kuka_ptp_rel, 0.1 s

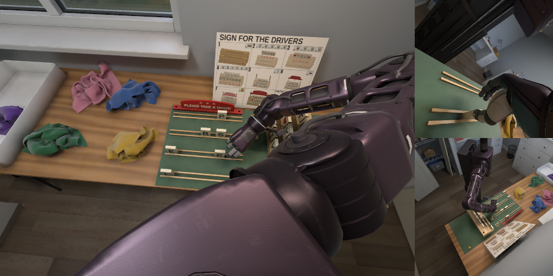R joints 30 87 -80 117 -45 41 47, 240 -232 98, 19 30 -94, -36 91 22, 25, tips 12 20 104, 19 58 105, 5 59 105, -8 34 55, -18 33 50. Torso joints 735. Base. Head -32 64. Camera 103 -37 655, 37 -23 -90, -53 -85 0

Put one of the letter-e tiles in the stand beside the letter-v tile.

PTP_REL {A1 3.18, A2 -3.75, A3 0.64, A4 0.84, A5 -8.89, A6 5.91, A7 6.51}
GRIP(25.6)
